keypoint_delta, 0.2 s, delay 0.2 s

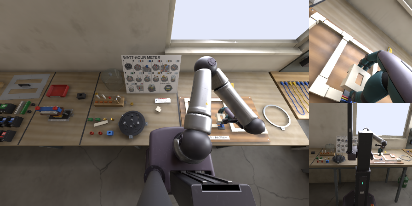R 450 714 255, 0 100 0, 8 0 100, 51, tips 15 13 124, 24 79 125, 6 79 125, -10 42 56, -22 41 51. Base. Head 0 63. Camera 1659, 0 89 45, 100 0 0

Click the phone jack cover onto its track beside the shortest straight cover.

R533535463504499515494499486t502523496i499489499m500488497r499500501l500500500 B500500500 E500499
